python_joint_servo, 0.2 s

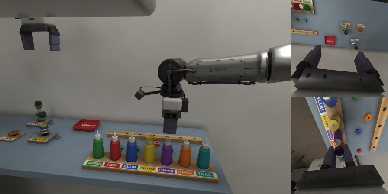R joints 47 44 -86 120 -130 83 -17, 351 -164 140, 1 0 -100, 100 8 1, 25. L joints 72 66 -74 127 -96 94 -121, 405 302 368, 0 0 -100, 0 100 0, 94. Torso joints 592. Base. Camera -161 -187 378, 94 19 -27, 20 -98 2
right.servo_j([0.822, 0.765, -1.501, 2.086, -2.271, 1.445, -0.301])
right.gripper.move(0.025)
left.servo_j([1.256, 1.158, -1.293, 2.211, -1.677, 1.636, -2.108])
left.gripper.move(0.094)
torso.move(0.592)
base.move(0.000, 0.000, 0.000)

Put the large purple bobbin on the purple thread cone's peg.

right.servo_j([0.810, 0.758, -1.507, 2.079, -2.283, 1.439, -0.297])
right.gripper.move(0.019)
